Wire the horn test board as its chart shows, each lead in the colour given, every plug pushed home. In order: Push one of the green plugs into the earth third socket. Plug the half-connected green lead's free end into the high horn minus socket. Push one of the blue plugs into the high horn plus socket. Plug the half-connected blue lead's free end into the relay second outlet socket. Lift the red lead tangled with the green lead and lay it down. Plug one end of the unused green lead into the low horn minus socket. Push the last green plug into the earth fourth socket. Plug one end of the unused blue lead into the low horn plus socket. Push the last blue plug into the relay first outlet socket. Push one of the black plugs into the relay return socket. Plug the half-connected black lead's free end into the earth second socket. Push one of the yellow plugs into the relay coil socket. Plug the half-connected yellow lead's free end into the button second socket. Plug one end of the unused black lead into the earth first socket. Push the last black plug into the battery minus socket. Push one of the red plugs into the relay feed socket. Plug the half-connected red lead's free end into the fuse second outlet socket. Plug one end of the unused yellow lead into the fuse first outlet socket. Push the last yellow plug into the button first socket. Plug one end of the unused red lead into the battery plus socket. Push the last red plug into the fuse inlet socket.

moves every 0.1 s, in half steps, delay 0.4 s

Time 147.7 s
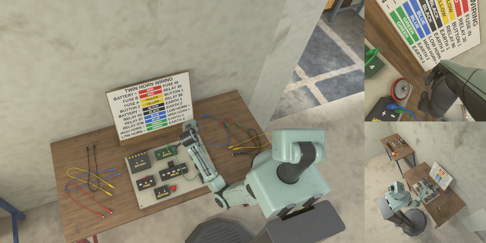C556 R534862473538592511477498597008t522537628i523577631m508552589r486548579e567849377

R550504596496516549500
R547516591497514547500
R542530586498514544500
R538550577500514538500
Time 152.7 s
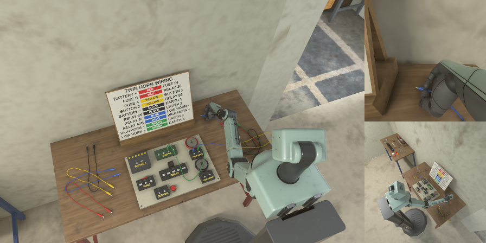C556 R552894524453588503507500600000t522542628i525565631m508552579r486549571e583838406

R500474500
R500482500
hold
hold
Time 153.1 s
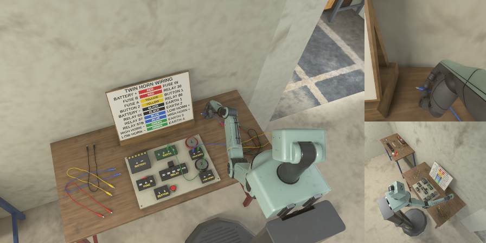C556 R552888524453588503507500600000t523542628i525566631m508553579r486550571e583839406

hold
hold
R496488493501498497500t501504499i501496498m500500499
R492476484501498493500m500500498r500501498
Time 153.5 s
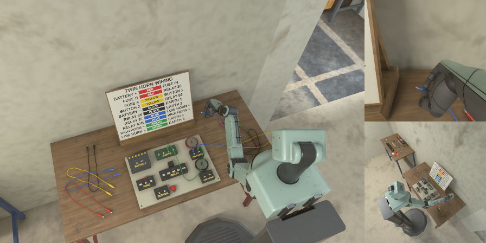C556 R552885524453588503507500600000t523542628i525566631m508553580r487550571e583838406

R483458468500496487500t501505498i501495497m500501497
R475440457500492482500t501506498r500501498
R469426449501490479500i501494497m500501498r500501498
R468422442501490477500t501507497i502493496
R466432434501488475500t501508497i502492496m500500499
